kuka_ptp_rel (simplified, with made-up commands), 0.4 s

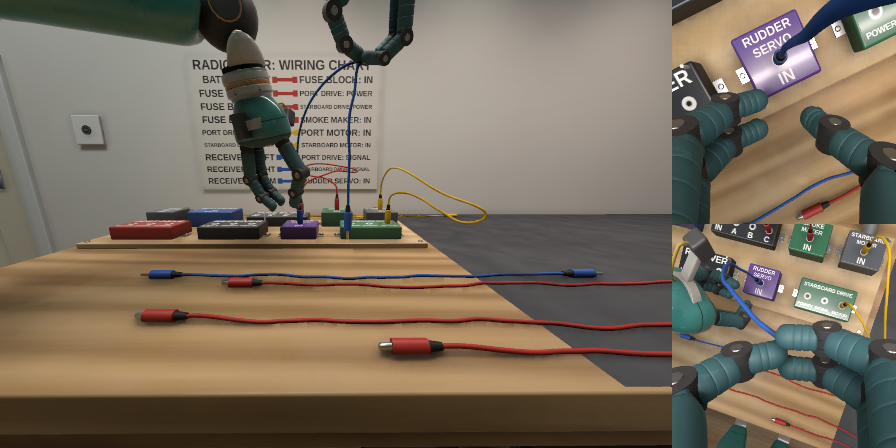R joints 149 59 -91 98 110 -73 142, 532 -32 269, 36 22 -91, 33 -94 -10, 0, tips 0 -7 130, 12 3 131, -12 3 131. L joints 112 60 -72 102 -91 76 -49, 560 86 85, 25 -19 -95, -47 -88 5, 22, tips 0 20 146, 12 -19 147, -12 -19 146. Torso joints 396. Base. Head 0 13. Camera 191 0 125, 98 0 -22, 0 -100 0

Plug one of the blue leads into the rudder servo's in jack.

L: PTP_REL {A1 0.12, A2 0.67, A3 0.27, A4 0.95, A5 0.27, A6 0.27, A7 0.35}
L: GRIP(21.5)
